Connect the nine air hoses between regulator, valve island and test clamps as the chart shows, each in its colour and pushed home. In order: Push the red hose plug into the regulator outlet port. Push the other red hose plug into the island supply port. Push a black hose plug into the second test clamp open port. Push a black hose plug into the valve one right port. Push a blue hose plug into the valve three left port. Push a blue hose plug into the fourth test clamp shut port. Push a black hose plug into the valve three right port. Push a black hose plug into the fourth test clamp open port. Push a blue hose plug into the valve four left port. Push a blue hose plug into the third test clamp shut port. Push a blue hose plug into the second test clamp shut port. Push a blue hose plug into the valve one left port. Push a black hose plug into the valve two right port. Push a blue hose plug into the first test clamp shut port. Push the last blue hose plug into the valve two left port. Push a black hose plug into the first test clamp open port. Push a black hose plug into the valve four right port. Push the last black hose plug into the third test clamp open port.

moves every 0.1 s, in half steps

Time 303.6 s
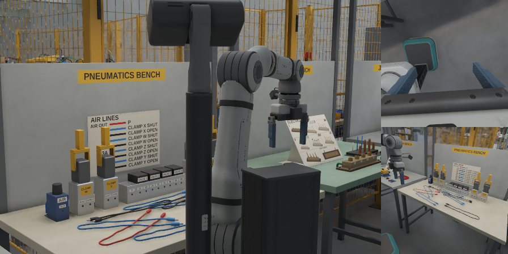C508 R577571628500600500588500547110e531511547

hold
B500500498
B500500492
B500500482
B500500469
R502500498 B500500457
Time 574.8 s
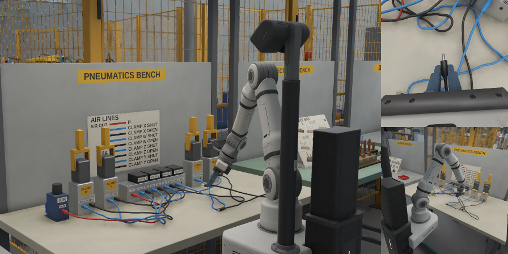C508 R517641765449586508517500599012e566520703

R466498559500538500500
R464500557500538500500
R464500557501538501500
R467500557501540501500
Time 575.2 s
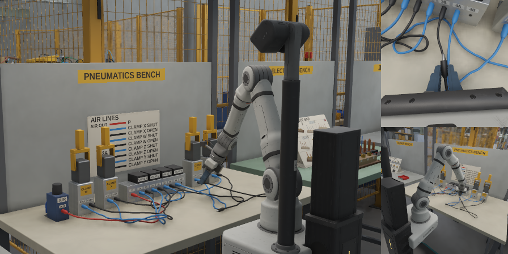C508 R510641777453586522543501590012e562522706

R467498557501540501500
R464502557503538500500
R463508559503536500500
R463522556501530501500
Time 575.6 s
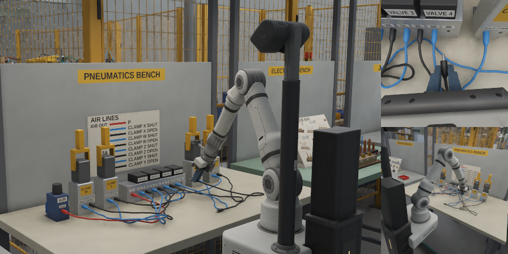C508 R502643790460585534565500576012e556526710

R461538549501524501500
R465540539500516500500
R471528530500510500500
R482512522
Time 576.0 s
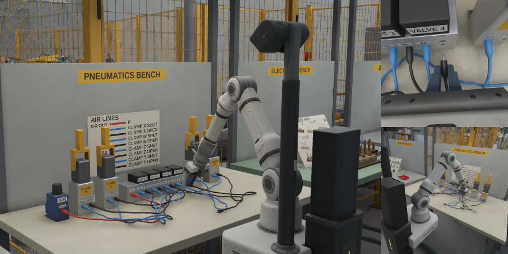C508 R495650797464585538573500568012e549533717

hold
hold
R500500500
R500500500
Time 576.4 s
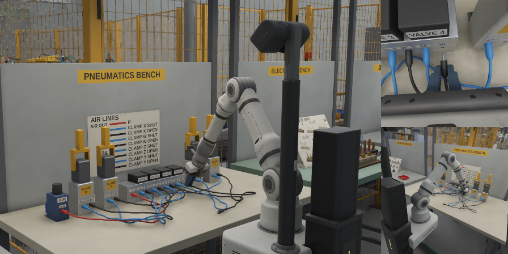C508 R495650798464585538573500568012e548534718

hold
hold
R492500509
R483500517499500499500
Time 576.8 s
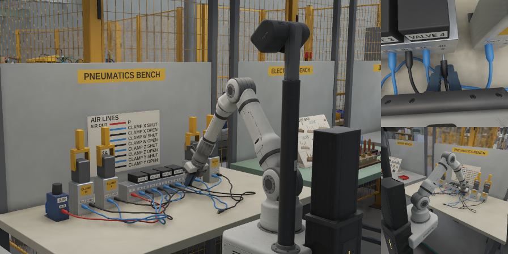C508 R494650799464585538573500568012e548535719

R481500520
R483498517
R490498510
hold
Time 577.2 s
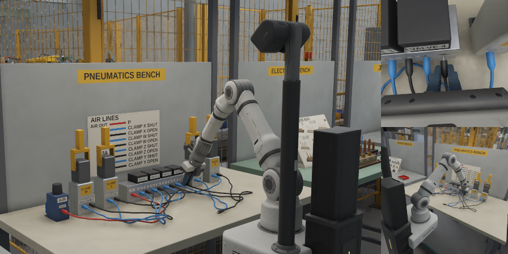C508 R492650801465586537573500569012e546537721

hold
hold
R493498510
R488498516
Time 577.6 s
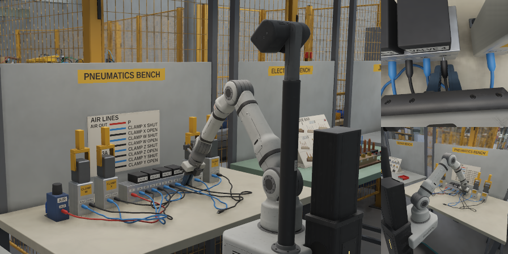C508 R491650802465586536573500569012e546537721

R482500522
R479500524
R479500524
hold
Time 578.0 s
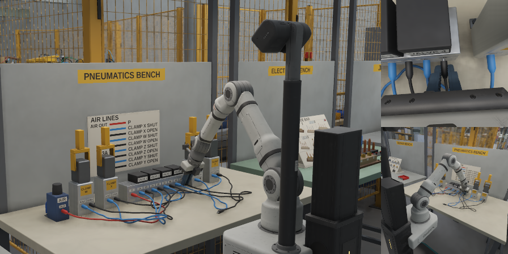C508 R491650802466587535573501569012e545538722

hold
R479500522509502506500
R479500522511502508500
R479500522510500510500
R481500523510500510500
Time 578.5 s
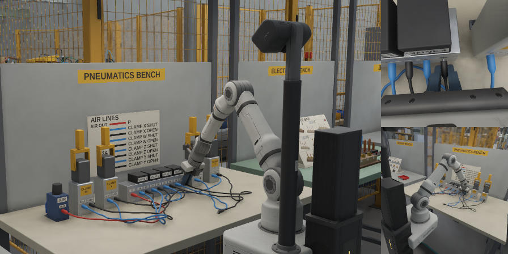C508 R491650802464586537573500569012e545538722

R481502523511500508500
R482502522510502507500
R482502522509502506500
hold
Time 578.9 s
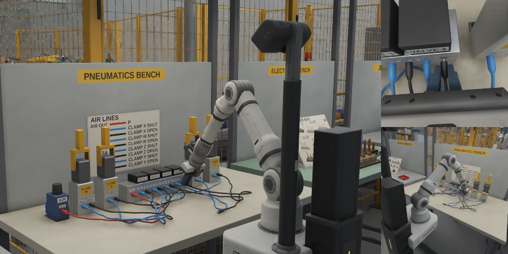C508 R490650802462583540573500568012e546538721

hold
hold
R482502522501500501500
R482500522500500500500
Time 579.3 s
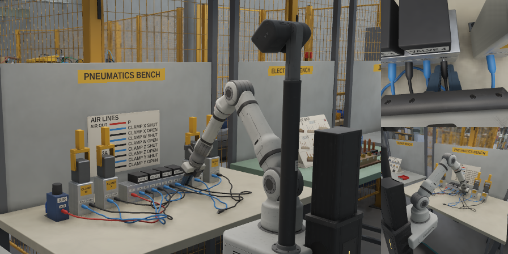C508 R490650803462583540573500569012e546538721

R481500520499500499500
R482500522500502497500
R483500517500502497500
R488500516500500500500
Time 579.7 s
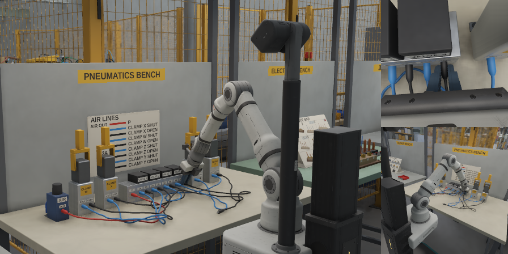C508 R490650803465586537573500568012e545538722

R488500516500500500500
R488500516499500499500
R486500514499500499500
R488498516499500499500
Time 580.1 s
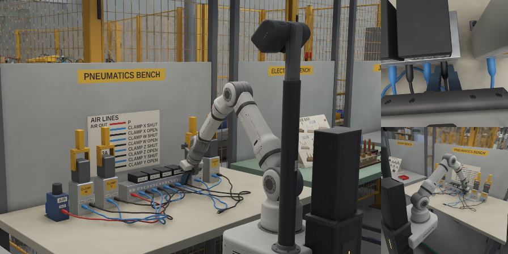C508 R490650803467588534573500569012e545539722

R489498514500502497500
R489498514500502497500
hold
R489498514501500501500
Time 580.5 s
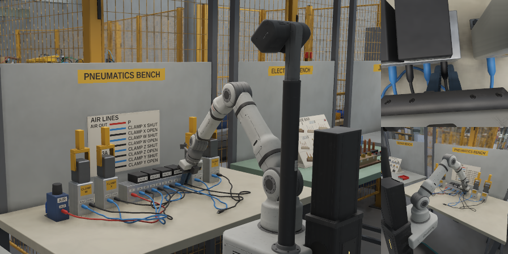C508 R490650803470590532573500568012e544539722

hold
hold
R496498507
R501498499
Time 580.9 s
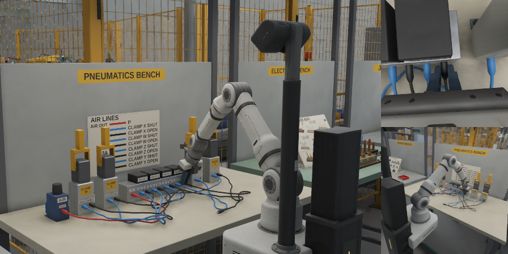C508 R490650803470590532573500568012e544539722

R503498497
hold
hold
R503498497500500500510
R503498497500500500508
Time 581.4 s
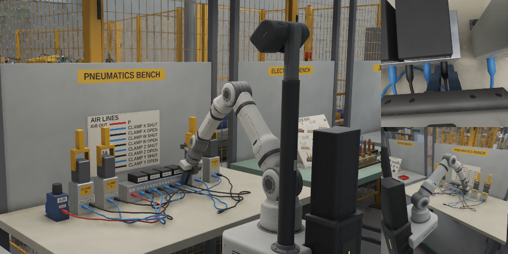C508 R490650803469589533573500568012e545539722

hold
hold
R503500500
hold
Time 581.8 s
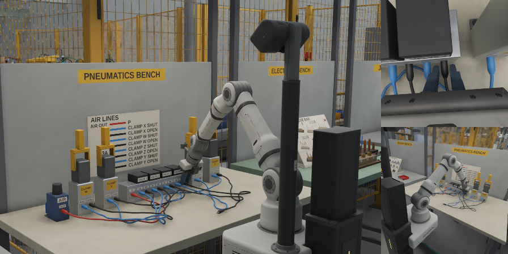C508 R490650803469589533573500568020e545538722

hold
hold
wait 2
R500500500503500503500
R499500501504500504500
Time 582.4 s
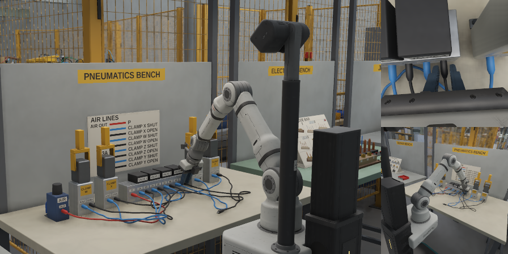C508 R490650803469589534573500568020e545538722

R499500501504500504500
R500500500504500504500
hold
hold
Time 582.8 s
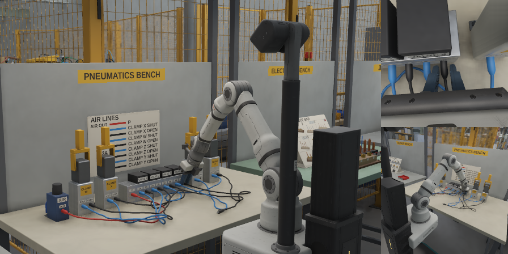C508 R490650803466587536573500568020e545538721

hold
R500500500500500500480
hold
hold
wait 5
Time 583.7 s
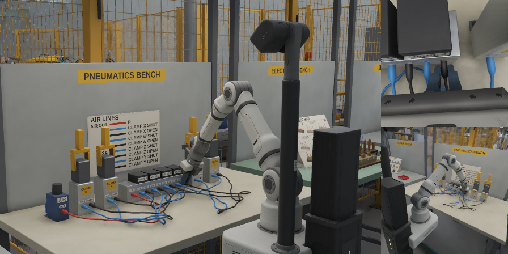C508 R490650803466587536573500568013e545538721

hold
hold
R492500509
R486500514
R486500517
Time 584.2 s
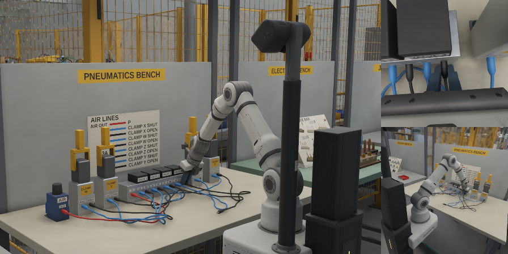C508 R490650803467588535573500568012e545539722

hold
hold
R492500511
R494500506
R499500501
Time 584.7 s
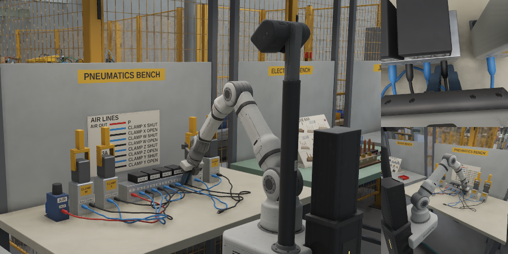C508 R490650803467587535573500568012e545538722

R503500497
hold
hold
R503500497500500500512
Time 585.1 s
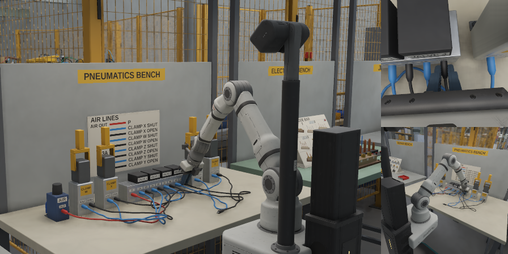C508 R490650803466587537573500568012e545538721

hold
hold
R501498499
R501496499
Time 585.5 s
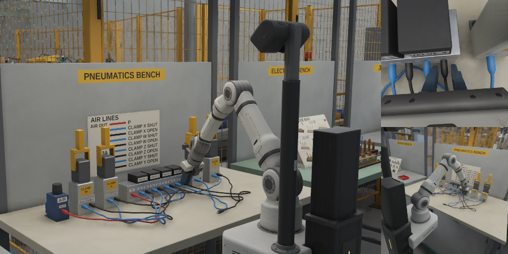C508 R490650803466587537573500568024e545538721

R506478494
R510456490
R518430478500496500500
R526422467500488500500
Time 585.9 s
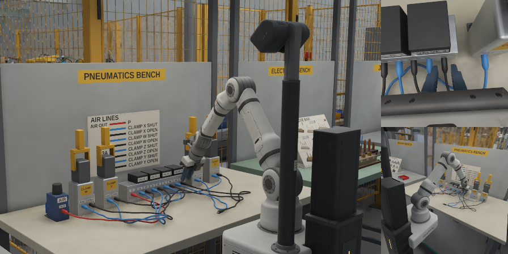C508 R492642800466587536572500569024e549533716

R530446454500476500500
R532480444500466500500
R532504441497462500500
R532506441499460501500
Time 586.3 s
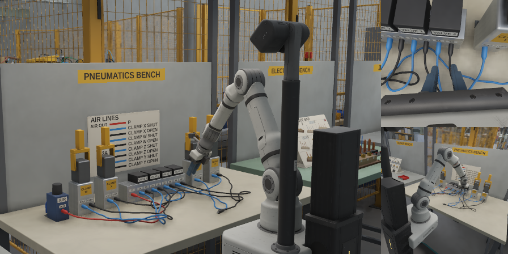C508 R499635790459587528556500583024e556526709

R532506441500458500500
R532508441500458500500
R532508441499460499500
R533508443499460499500
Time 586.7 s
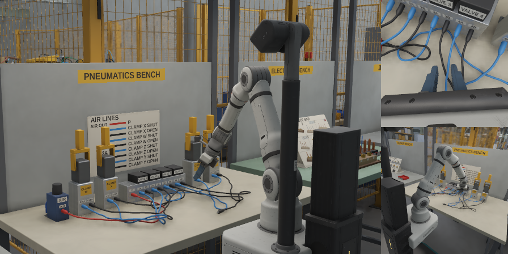C508 R505637778452586515530500596024e561523706

R532508441500458500500
R532508441500458500500
R533506440500460500500
R534506441499460499500
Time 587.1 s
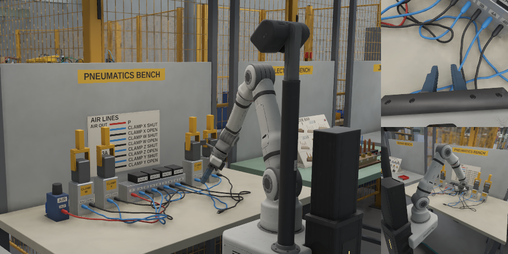C508 R512638765450587501501499600024e564521704

R533506443499460499500
R532508441497460500500
R532508441499458501500
R533508440500458500500
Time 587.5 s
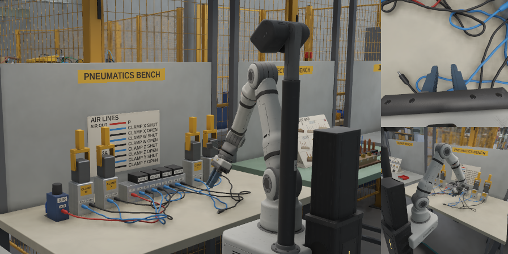C508 R519640753452586486471500596024e567520703

R533506443500460500500
R534506441499460499500
R533508443499460499500
R532508441500460500500
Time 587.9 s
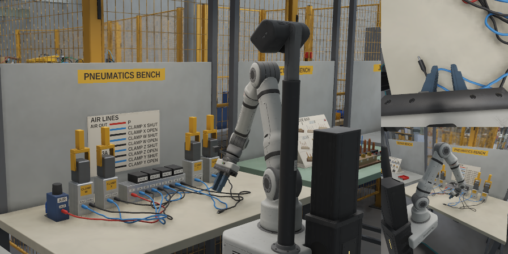C508 R526641741458587473445500584024e568519701

R530506446500462500500
R529506450499466499500
R522504463499474499500
R515502476500482500500
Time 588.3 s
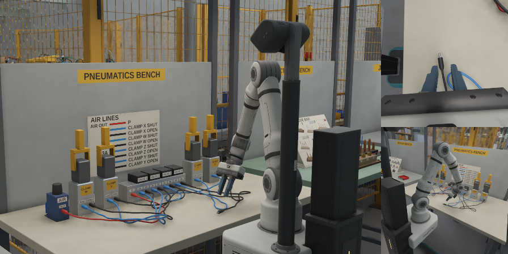C508 R532643731466587463427500568024e568518699

R508500489
hold
hold
hold
R496514496500498500500
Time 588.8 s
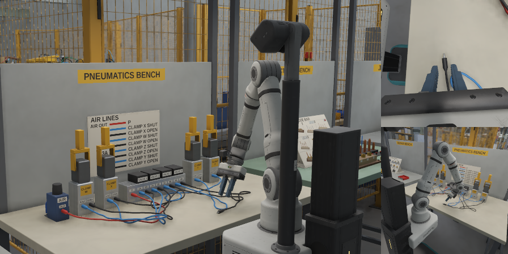C508 R533643730467587462424500565024e569518698

R493532490
R488548486497498500500
R488556486
R491552492500498500500
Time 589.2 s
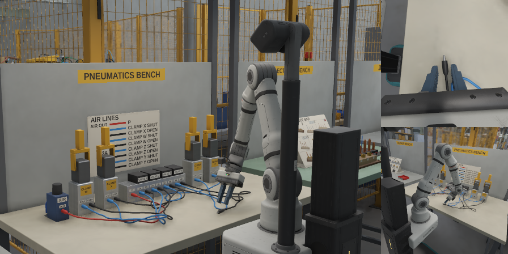C508 R531652727468586461423501564024e565521705

R497540497
R501528499
R501520499
R500510500
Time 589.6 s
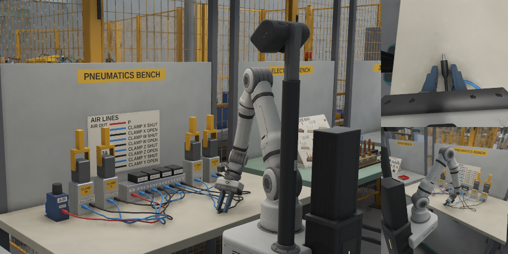C508 R531658727468586461423500564024e563525711

hold
hold
R500506500500500500476
hold
hold
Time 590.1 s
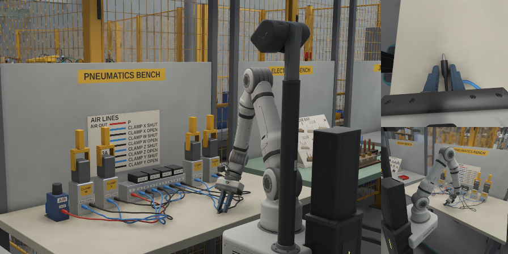C508 R531658727468586461423500563016e563525711

hold
hold
hold
R499494501501502499500
R500472503501506499500
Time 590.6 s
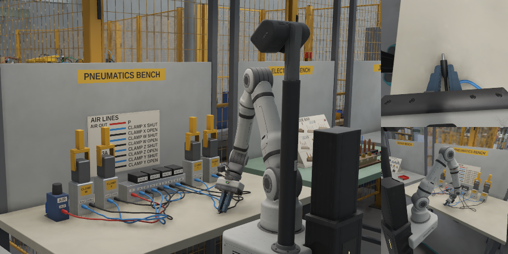C508 R531658727468586461423500564012e563524710

R502442510500514500500
R505418524500522500500
R502424544500530500500
R498452559500536500500
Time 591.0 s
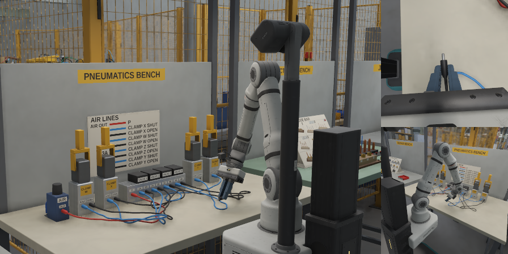C508 R531644732463587467433500575012e569518699

R494480572500540500500
R493494577500540500500
R491498578500540500500
R493500579500542500500
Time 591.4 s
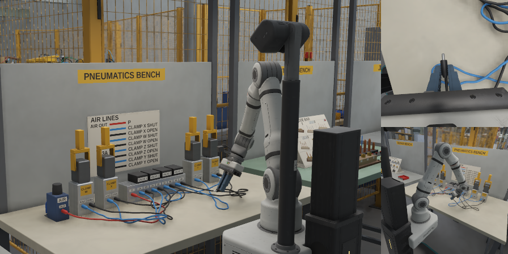C508 R530641747455587478457500590012e570519702

R493500579500542500500
R494500578503540500500
R494500578503540500500
R494498578501540499500
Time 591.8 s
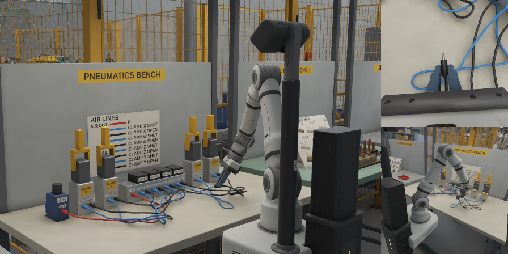C508 R528641763450587492485500599012e570522707

R494498578500542500500
R494500578500542500500
R494500578503540500500
R493500579501540499500
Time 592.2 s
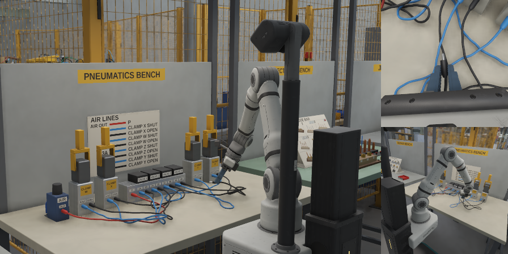C508 R527641780451587507515501599012e570524712

R491498578501540499500
R494498578500540500500
R494498578503540500500
R496500576503540500500
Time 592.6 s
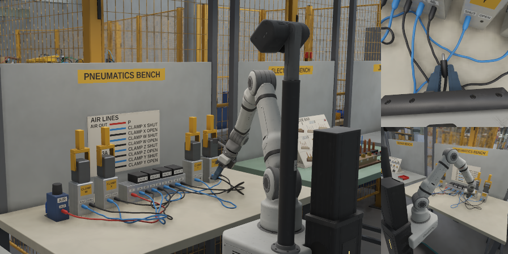C508 R526641796455587521543501590012e567528717

R493502577501540499500
R490508577500540500500
R481520571500534500500
R473538560501528501500
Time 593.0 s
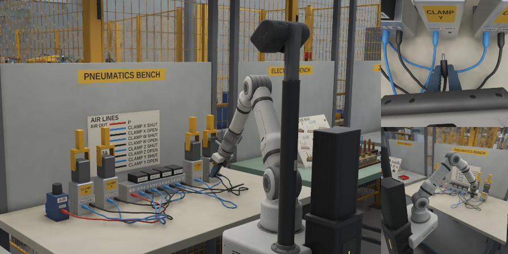C508 R523643812463587532566501575012e564533723

R468542547503520500500
R472532534501512499500
R482514522
R492504509
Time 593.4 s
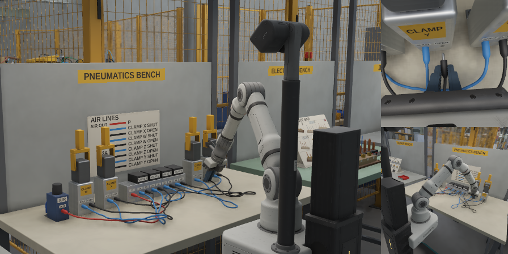C508 R518650820466587536573500568012e559540730

hold
hold
R500500500
R496500504501500501500
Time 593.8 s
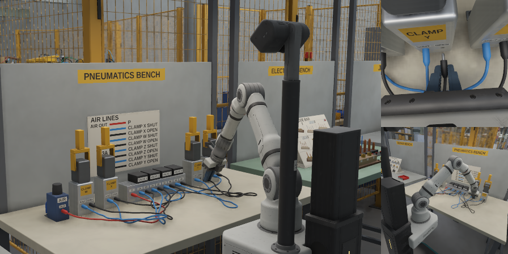C508 R517650820466587536573500568012e559540730

R487500513
R483500517501502501500
R483500517
R487498513
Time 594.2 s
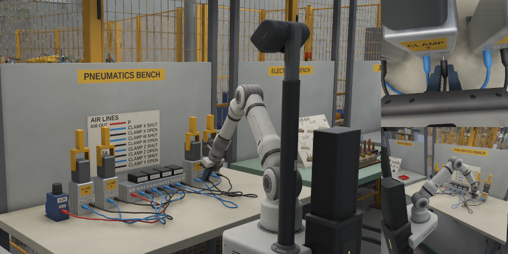C508 R515650823466587537574500568012e557542731

hold
hold
hold
hold
R493500507
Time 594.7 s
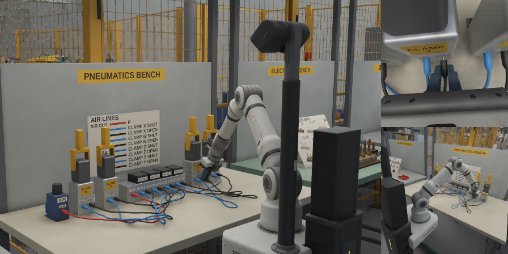C508 R514650823466586537574500568012e557543732

R489500514
R483500520
R481500523
hold
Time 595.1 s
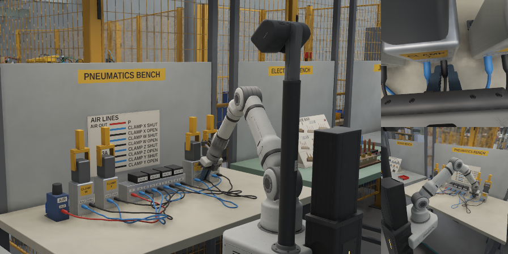C508 R513650825467587536573500568013e556544733

hold
R492500511
R496500504
R500500500
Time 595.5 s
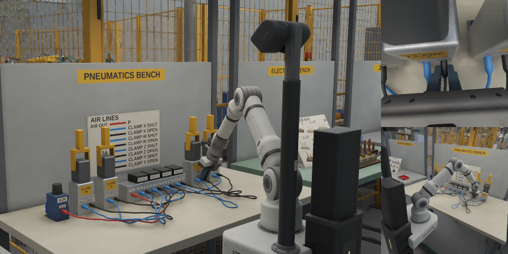C508 R513650825466587536573500568012e556544733

R503500497
hold
hold
R503500497500500500512
